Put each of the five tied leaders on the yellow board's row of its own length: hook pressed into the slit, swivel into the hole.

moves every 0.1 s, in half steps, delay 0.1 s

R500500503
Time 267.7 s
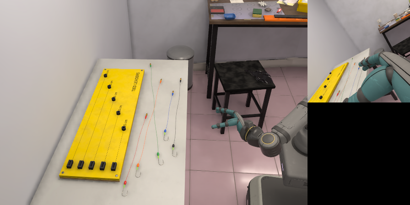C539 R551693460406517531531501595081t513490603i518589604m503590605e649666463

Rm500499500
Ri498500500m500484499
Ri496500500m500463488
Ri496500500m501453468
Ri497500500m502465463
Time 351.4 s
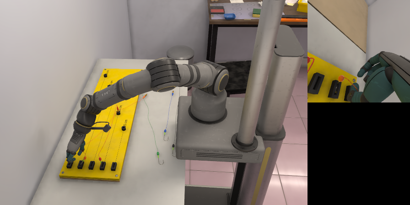C539 R420717437483598511448500414007t514525591i515554592m506536563e502629437

hold
hold
hold
hold
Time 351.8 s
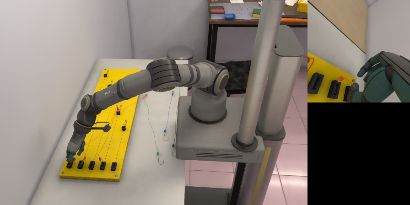C539 R420717437482598511449500414007t514525591i515554592m506536563e502628437

hold
hold
hold
hold
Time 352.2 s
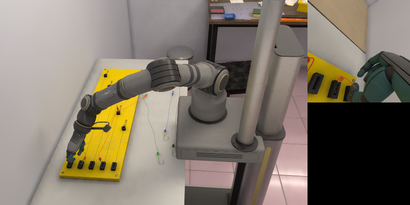C539 R420717437482598511449500414007t514525591i515554592m506536563e502628437

hold
hold
hold
hold
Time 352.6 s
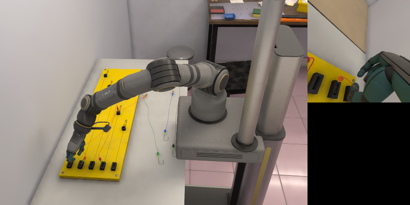C539 R420717437482598511449500414007t514525591i515554592m506536563e502628437

hold
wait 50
R500498503
R501490501
R504484501
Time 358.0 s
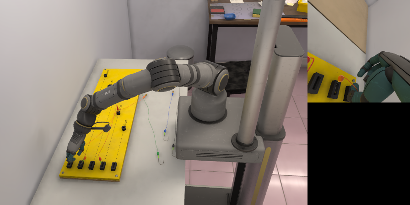C539 R420717437482598511449500414007t514525591i515554592m506536563e502628437

R510478501499502501500
R517480502500502506500
R527490501499500513500
R534502502499500518500
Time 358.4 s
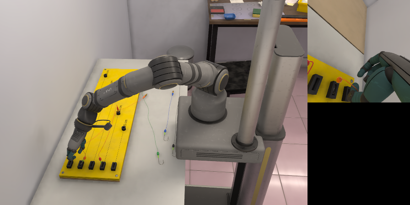C539 R422714437481598511448499414007t514525591i515554592m506536563e504626437

R535508501499500521500
R528510502499500518500
R520506502500500511500
hold
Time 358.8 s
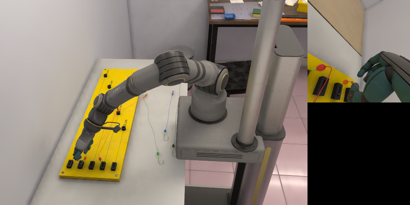C539 R427715437470595510449493414007t514525591i515554592m506536563e509622436

R503500503
hold
hold
hold
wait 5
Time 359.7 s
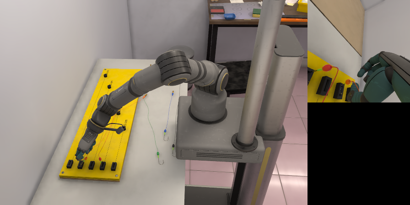C539 R428715437468594510449492414007t514525591i515554592m506536563e510622435

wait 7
R501508499500500514500
R504516499502500527500
R504522499503500534500
R501522501503500531500e512538462
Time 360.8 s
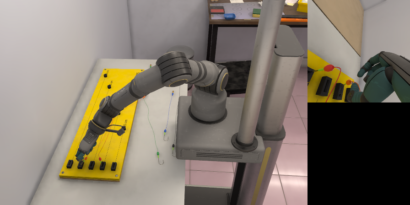C539 R428716437462592510450489414007t514525591i515554592m506536563e510623434

R497520503502500521500
R494516503
R494510503501500504500
hold
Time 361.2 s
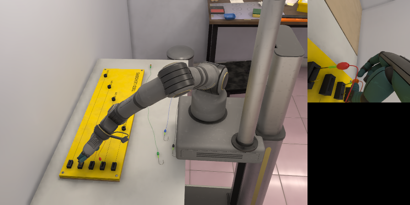C539 R427720437450586512452483414007t514525591i515554592m506536563e511628429

hold
Rt500504500i500497500
Rt501506500i501495500
Ri501495500
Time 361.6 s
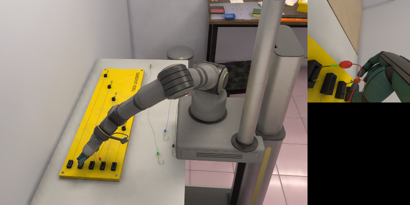C539 R427720437449585512452484414007t514526591i515553592m506536563e511629429

Ri500495500
Ri500495500
Rt500502500i501495500
Rt500503499i501495499
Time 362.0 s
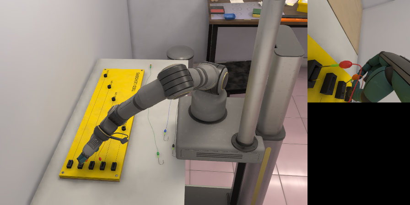C539 R427720437449585512452484414000t515531591i515547592m506536563e511629429

Rt500504499i500499499
Rt500500499i500499499
Rt500502498i500497498m500500498
Rm500500497
